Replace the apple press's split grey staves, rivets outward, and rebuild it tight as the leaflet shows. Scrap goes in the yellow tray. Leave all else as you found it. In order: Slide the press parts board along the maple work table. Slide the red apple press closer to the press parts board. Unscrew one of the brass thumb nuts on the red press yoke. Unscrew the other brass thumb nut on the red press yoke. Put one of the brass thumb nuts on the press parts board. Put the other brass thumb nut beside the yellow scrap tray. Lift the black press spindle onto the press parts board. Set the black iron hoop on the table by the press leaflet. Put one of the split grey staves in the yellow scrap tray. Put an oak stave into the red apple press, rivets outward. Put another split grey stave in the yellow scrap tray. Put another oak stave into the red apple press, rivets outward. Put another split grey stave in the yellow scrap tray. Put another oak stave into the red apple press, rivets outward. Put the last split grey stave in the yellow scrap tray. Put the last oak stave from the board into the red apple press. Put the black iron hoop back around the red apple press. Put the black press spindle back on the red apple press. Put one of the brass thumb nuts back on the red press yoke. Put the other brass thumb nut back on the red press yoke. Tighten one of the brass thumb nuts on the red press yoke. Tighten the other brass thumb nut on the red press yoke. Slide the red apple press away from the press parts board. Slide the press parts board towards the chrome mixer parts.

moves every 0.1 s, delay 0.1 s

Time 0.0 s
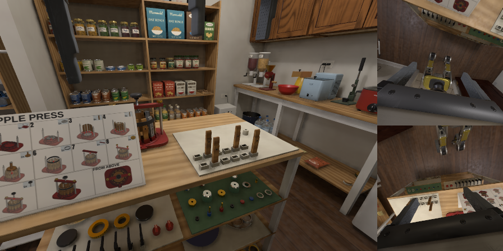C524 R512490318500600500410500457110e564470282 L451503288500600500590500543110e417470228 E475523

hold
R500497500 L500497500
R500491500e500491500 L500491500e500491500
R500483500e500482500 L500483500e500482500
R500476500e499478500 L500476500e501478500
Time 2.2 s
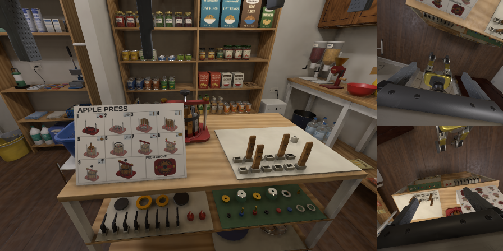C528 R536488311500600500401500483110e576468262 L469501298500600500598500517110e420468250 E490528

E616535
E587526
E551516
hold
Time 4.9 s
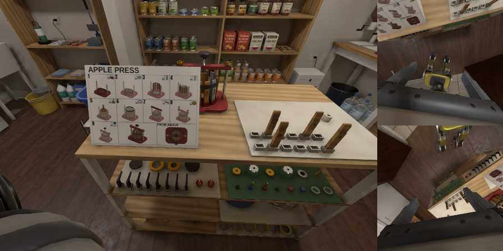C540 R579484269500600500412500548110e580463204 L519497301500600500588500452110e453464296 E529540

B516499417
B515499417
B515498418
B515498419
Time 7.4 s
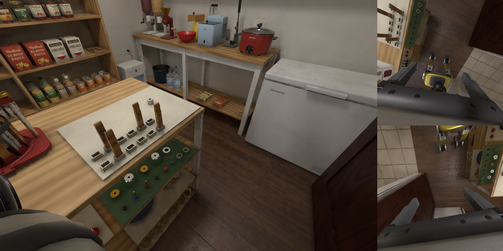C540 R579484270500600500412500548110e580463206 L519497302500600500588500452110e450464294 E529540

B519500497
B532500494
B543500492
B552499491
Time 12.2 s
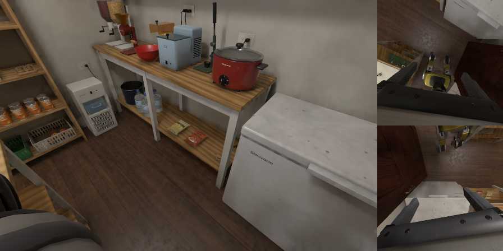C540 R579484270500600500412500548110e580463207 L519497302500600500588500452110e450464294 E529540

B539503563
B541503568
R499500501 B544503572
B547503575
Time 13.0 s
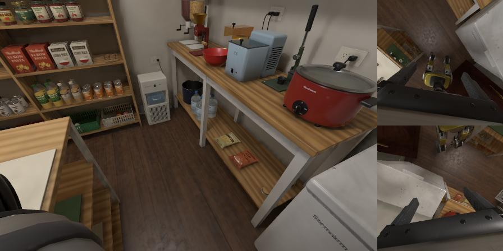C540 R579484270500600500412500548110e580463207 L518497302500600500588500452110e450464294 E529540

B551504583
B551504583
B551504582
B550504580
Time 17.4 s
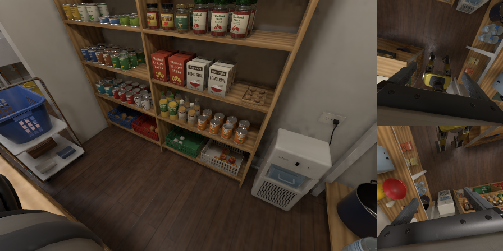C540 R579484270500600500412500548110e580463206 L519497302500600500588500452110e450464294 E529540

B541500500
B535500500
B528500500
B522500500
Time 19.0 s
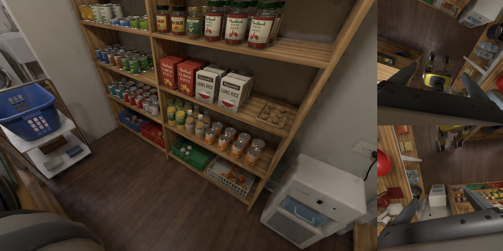C540 R579484270500600500412500548110e581463210 L519497302500600500588500452110e450464295 E529540

L499500501 B538502560
B541503564
B543503569
B545503573
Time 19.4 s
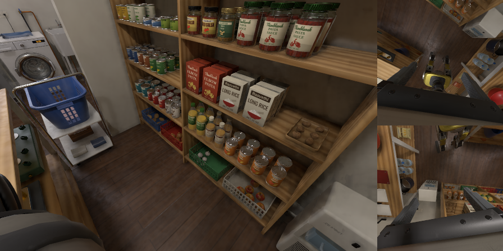C540 R579484270500600500412500548110e580463207 L518497302500600500588500452110e450464295 E529540

R499500501 B547503575
B549504578
B551504580
B552504582
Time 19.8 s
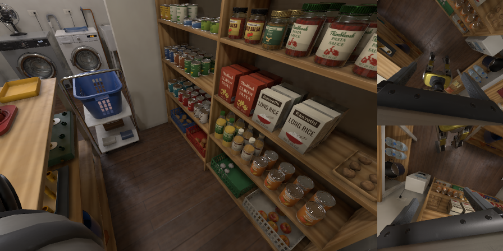C540 R579484270500600500412500548110e580463207 L518497302500600500588500452110e450464295 E529540

B552504583
B552504583
B553504583
B552504582
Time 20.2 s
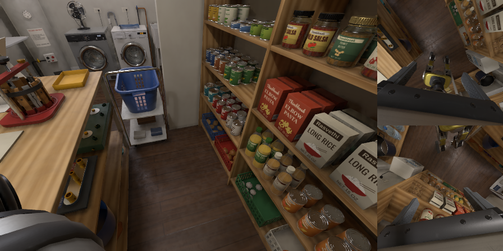C540 R579484270500600500412500548110e580463207 L518497302500600500588500452110e450464294 E529540

B551504581
B550503579
B549503577
B547503574
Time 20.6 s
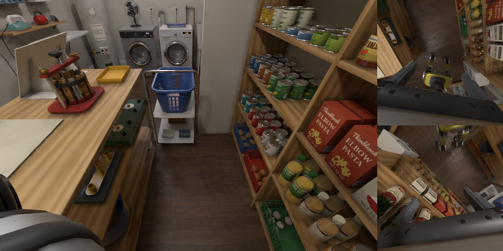C540 R579484270500600500412500548110e581463212 L518497302500600500588500452110e449464295 E529540

B544503571
B542503567
B540503563
B537502558
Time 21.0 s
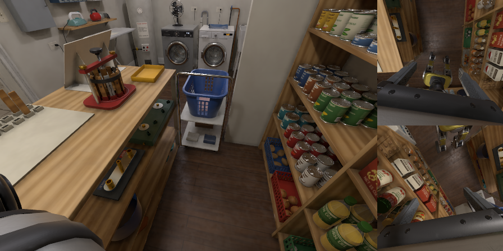C540 R579484270500600500412500548110e580463207 L518497302500600500588500452110e450464294 E529540

R500500499 B533501553
B530501547
B526501541
B522501536
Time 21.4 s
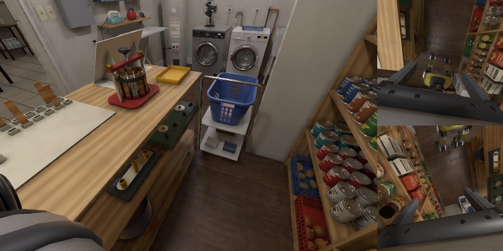C540 R579484270500600500412500548110e580463206 L518497302500600500588500452110e450464294 E529540

B518500530
L500500499 B515500523
B511500516
R501500499 L501500499 B506500509
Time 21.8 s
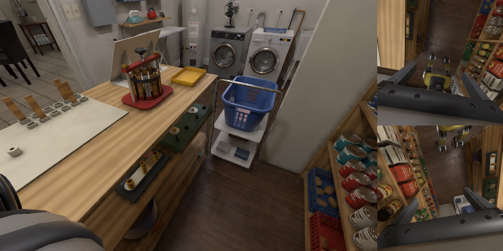C540 R579484270500600500412500548110e580463207 L518497302500600500588500452110e450464294 E529540

hold
hold
hold
hold
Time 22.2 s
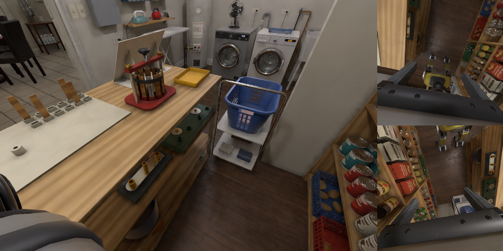C540 R579484270500600500412500548110e580463206 L519497302500600500588500452110e450464294 E529540

hold
hold
hold
hold
B505500501
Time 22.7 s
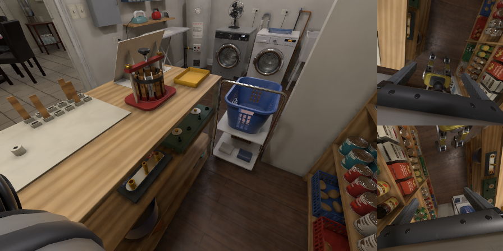C540 R579484270500600500412500548110e580463206 L519497302500600500588500452110e450464294 E529540

B513500502
B521500502
B529500503
B536500504
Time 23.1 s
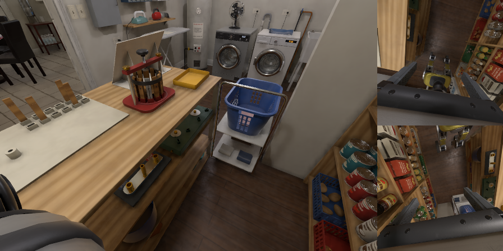C540 R579484270500600500412500548110e579463205 L519497302500600500588500452110e449464293 E529540

B543500505
B549500506
B554501507
B558501507
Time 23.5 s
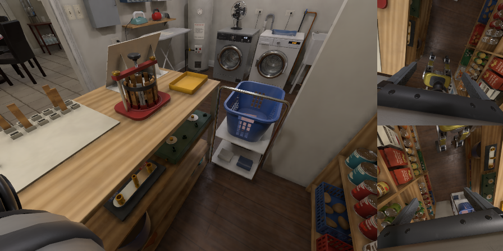C540 R579484270500600500412500548110e580463206 L519497302500600500588500452110e450464295 E529540

B562500507
B566500508
B569501508
B570501508
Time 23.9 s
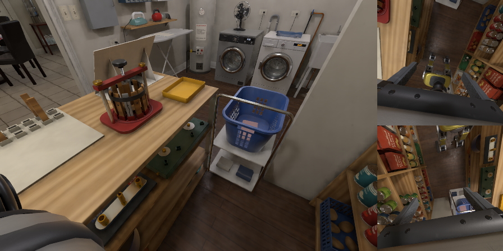C540 R579484270500600500412500548110e578463203 L519497302500600500588500452110e448464291 E529540

B570500509
B569500509
B567501508
B565501508
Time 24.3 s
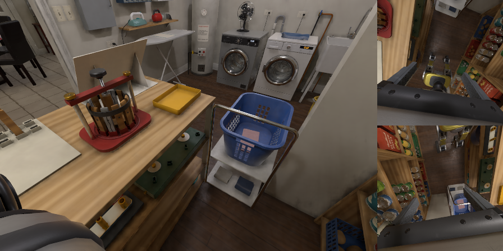C540 R579484270500600500412500548110e578463203 L519497302500600500588500452110e448464291 E529540

B562500507
B559500507
B554500506
B548501506
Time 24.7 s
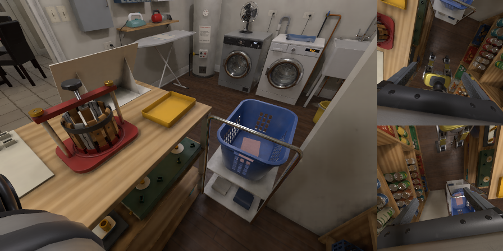C540 R579484270500600500412500548110e578463203 L519497302500600500588500452110e449464292 E529540

B542501505
B535500504
B528500503
B520500503
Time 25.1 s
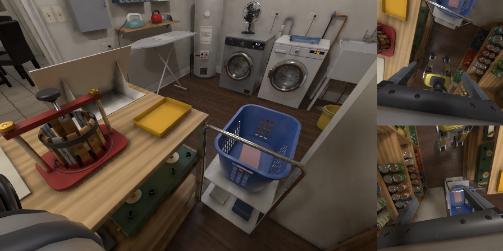C540 R579484270500600500412500548110e580463206 L519497302500600500588500452110e450464294 E529540

B512500502
B505500501
B501500505
B500500513
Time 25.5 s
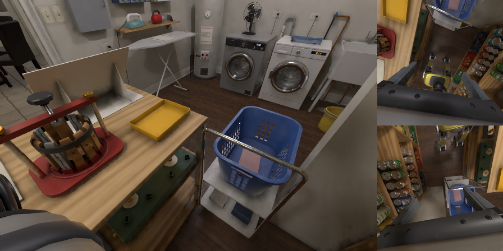C540 R579484270500600500412500548110e580463206 L519497302500600500588500452110e450464294 E529540

B500500523
B500500532
B500500540
R499500500 L499500500 B500500548
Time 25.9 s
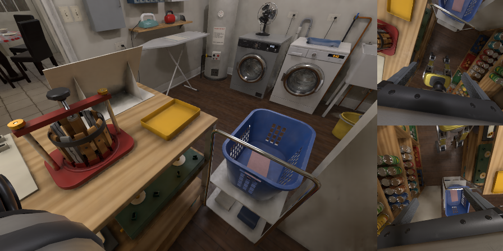C540 R579484270500600500412500548110e580463205 L519497302500600500588500452110e451464295 E529540

R499500501 B501500555
B501500562
B500500568
B500500572
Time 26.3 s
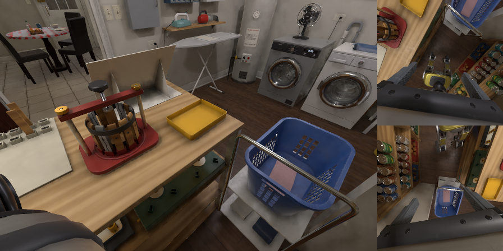C540 R579484270500600500412500548110e579463204 L518497302500600500588500452110e452464295 E529540

B500500575
B500500578
B500500580
L499500500 B500500580
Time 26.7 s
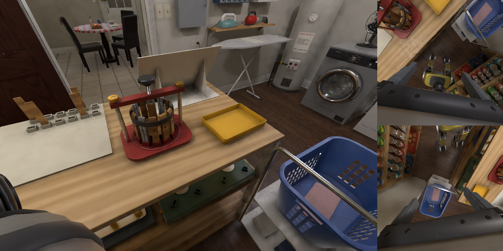C540 R579484270500600500412500548110e579463204 L518497302500600500588500452110e452464296 E529540

B500500579
R500500500 B500500577
B500500573
B500500569
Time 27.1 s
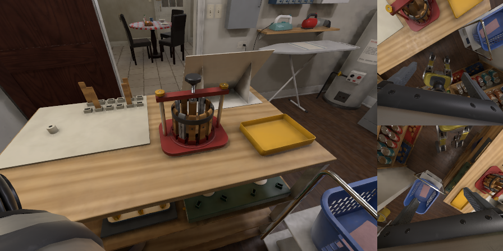C540 R579484270500600500412500548110e579463204 L518497302500600500588500452110e452464296 E529540

B500500565
B500500559
B500500551
B500500544
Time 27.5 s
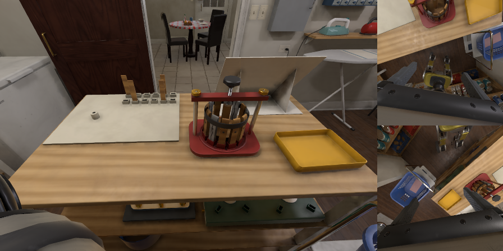C540 R579484270500600500412500548110e580463207 L518497302500600500588500452110e450464294 E529540

R501500499 B500500536
L501500500 B500500527
B500500517
R501500499 L501500499 B500500508
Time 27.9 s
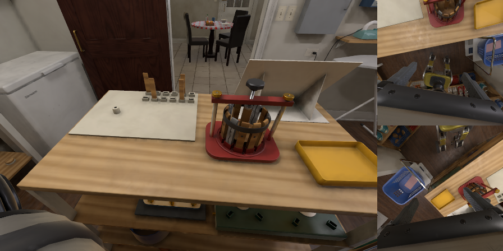C540 R579484270500600500412500548110e580463206 L518497302500600500588500452110e450464295 E529540

L501500499 B501500509
R500500499 B506500523
R499500501 B511500540
L499501503 B514501551
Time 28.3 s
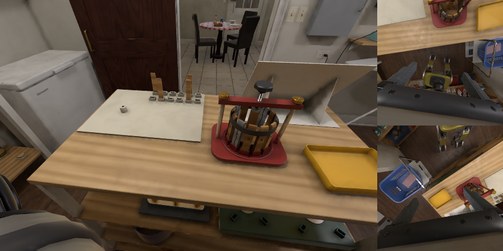C540 R579484269500600500412500548110e579463205 L519497301500600500588500452110e451464295 E529540

B514501553
R499500500 B511501546
B507500530
hold
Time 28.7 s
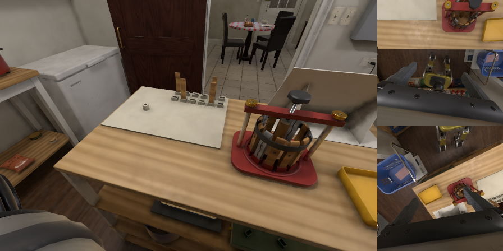C540 R579484270500600500412500548110e580463206 L518497302500600500588500452110e450464294 E529540

R501500498 L501499499
hold
hold
hold
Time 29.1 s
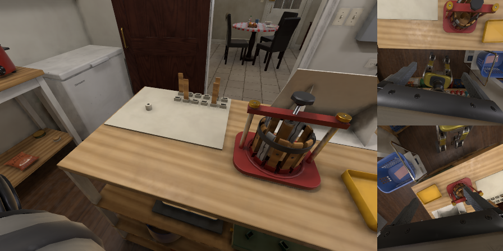C540 R579484270500600500412500548110e580463207 L518497302500600500588500452110e450464295 E529540

hold
hold
hold
E488502
E462506
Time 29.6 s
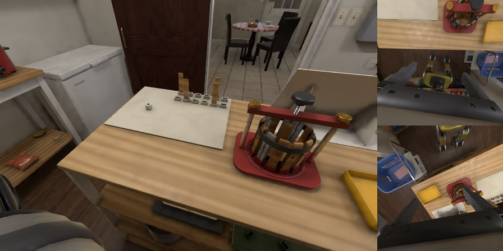C540 R579484270500600500412500548110e580463206 L518497302500600500588500452110e450464294 E528540

E434511
E418514
E423513
E449509
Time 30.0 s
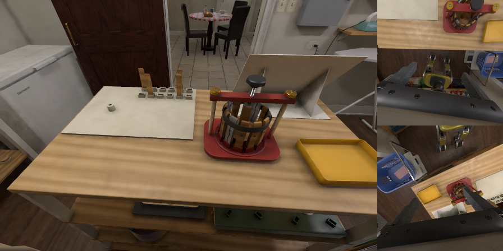C543 R565483291500600500403500523110e583462231 L498496306500600500597500478110e434463281 E513543

hold
hold
hold
hold
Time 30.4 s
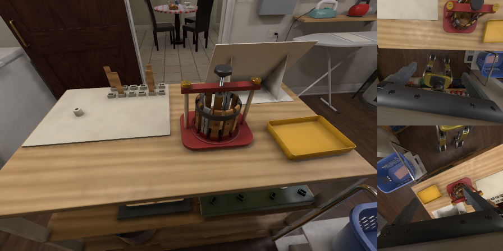C544 R557482300500600500400500510110e583462242 L488495306500600500600500490110e428462272 E506544

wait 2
L494505504501499500500
L487511509503498500500
L478519516504497499500
L470526522506496499500
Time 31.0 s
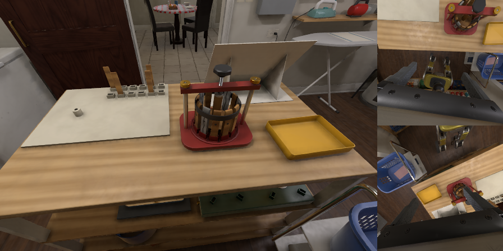C544 R557482300500600500400500510110e582462243 L486498308500600502600500492110e425463273 E505544

L465530526507496500500
L464531526507496500496
L463531526507495500500
L462532527508495500496e467523506
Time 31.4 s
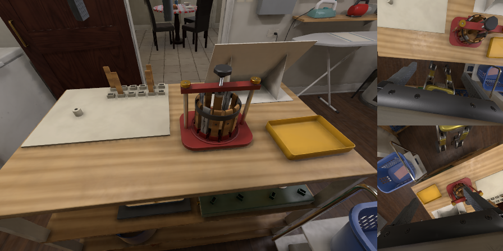C544 R557482300500600500400500510110e583462242 L471510318501599512600500498106e411469274 E505544

L462532528508495501500e467528508
L462532528508495501495e469530507
L462532527508495501500
L462532527508495501495
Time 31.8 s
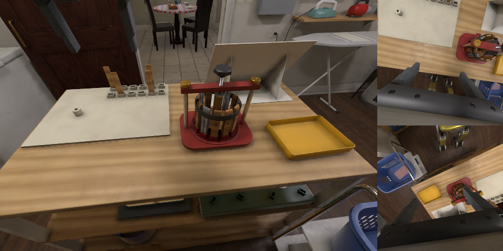C544 R557482300500600500400500510110e583462242 L457523329499598522600500505097e397480277 E505544

L462532527508495501500
L461532527507495501496e478529499
L461532527507495501500
L462532528508495501495
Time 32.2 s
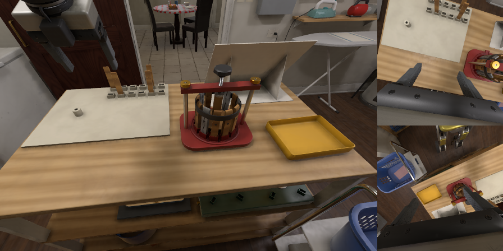C544 R557482300500600500400500510110e583462242 L437539343495594534599500513088e386492276 E505544

L462532527508495502500e484529498
L461532527508495502495e486531499
L461532528508494502500
L461531528508495502495
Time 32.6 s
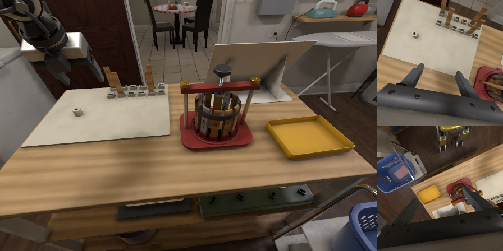C544 R557482300500600500400500510110e583462242 L420554355491589544598500521078e379505275 E505544

L461530527508495502500e493522499
L461531527508495502496
L461532527508495502500
L461532527508495502495
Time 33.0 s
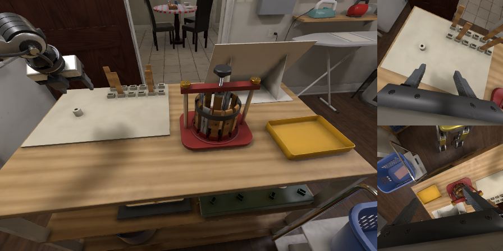C544 R557482300500600500400500510110e583462242 L403568367484584553596500528069e377514275 E505544

L461531528508495502500
L462530528508495503495e505518512
L463530526507495503500e508517516
L466530524506495502500
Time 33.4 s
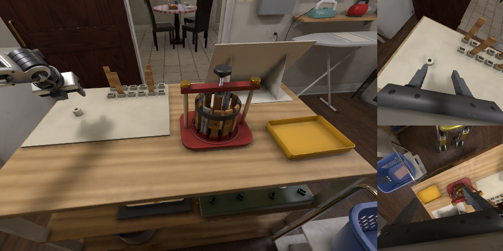C544 R557482300500600500400500510110e583462242 L386582379477576560593500536059e378521279 E505544

L475524519506497502500
L485519512504498501500
L493511506
L498505503
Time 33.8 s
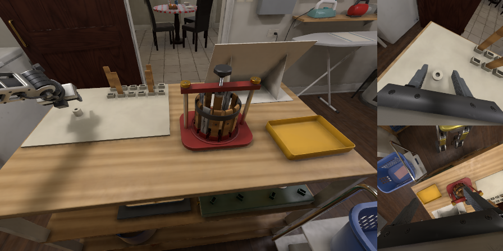C544 R557482300500600500400500510110e583462242 L374593386472571564592500540059e382526285 E505544

hold
hold
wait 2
L501504500
L501510501500499501500
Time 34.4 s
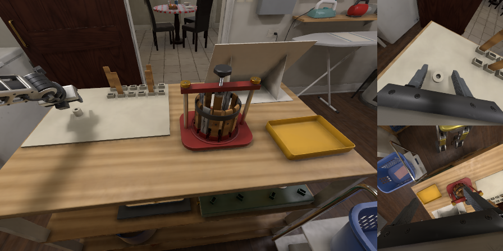C544 R557482300500600500400500510110e583462242 L374595387471571564591500541059e382527286 E505544

L501517501
L501522501500499500500
L501521501
L501518500
